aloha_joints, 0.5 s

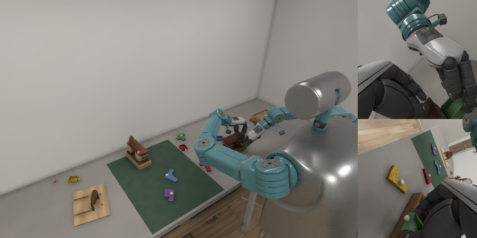R joints 80 61 -83 126 70 -44 -28, 457 -146 66, 39 -2 -92, 4 100 0, 17, tips 14 24 124, 16 68 126, 6 45 63. L joints 82 4 -74 64 113 -54 -58, 508 -151 109, -6 -37 -93, 16 91 -37, 6, tips 15 -38 124, 21 -58 126, 4 -58 125. Torso joints 237. Base. Camera -165 763 844, 70 -50 -51, -58 -82 1
[1.430, 0.063, -1.296, 1.110, 1.973, -0.941, -1.005, 0.06, 0.015, -0.038, 0.124, 0.021, -0.058, 0.126, 0.004, -0.058, 0.125, 1.394, 1.057, -1.455, 2.202, 1.216, -0.770, -0.485, 0.17, 0.014, 0.024, 0.124, 0.016, 0.068, 0.126, 0.006, 0.045, 0.063, 0.237, 0.000, 0.000, 0.000]

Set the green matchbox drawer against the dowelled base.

[1.426, 0.060, -1.297, 1.104, 1.972, -0.941, -1.011, 0.14, 0.014, -0.031, 0.125, 0.021, -0.059, 0.126, 0.004, -0.058, 0.126, 1.388, 1.056, -1.450, 2.180, 1.226, -0.751, -0.493, 0.02, 0.016, 0.041, 0.120, 0.018, 0.052, 0.121, 0.006, 0.045, 0.063, 0.236, 0.000, 0.000, 0.000]
